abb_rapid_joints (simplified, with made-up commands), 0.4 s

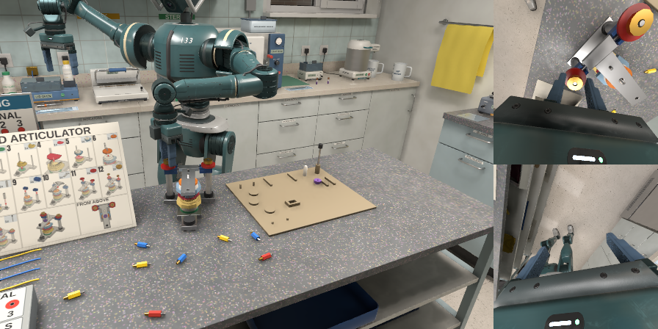R joints -23 123 37 114 -58 86 -140, 375 -300 342, 0 0 -100, 0 -100 0, 110. L joints 82 44 -86 93 -96 89 -159, 495 220 148, -1 0 -100, 47 88 0, 36. Torso joints 502. Base. Camera 1300 812 600, -83 -35 -43, -40 92 3
T_ROB_R: MoveAbsJ [-22.8,123.4,37.3,113.9,-58.0,86.4,-139.9], v10, fine, tool0;
T_ROB_R: g_MoveTo 110.0;
T_ROB_L: MoveAbsJ [81.9,44.4,-86.1,93.3,-95.7,88.9,-159.3], v10, fine, tool0;
T_ROB_L: g_MoveTo 36.4;
Set_torso [501.8];
Set_base [0.0,0.0,0.0];

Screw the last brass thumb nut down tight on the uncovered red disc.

T_ROB_L: MoveAbsJ [81.3,44.3,-85.0,93.3,-96.0,89.5,-135.7], v20, fine, tool0;
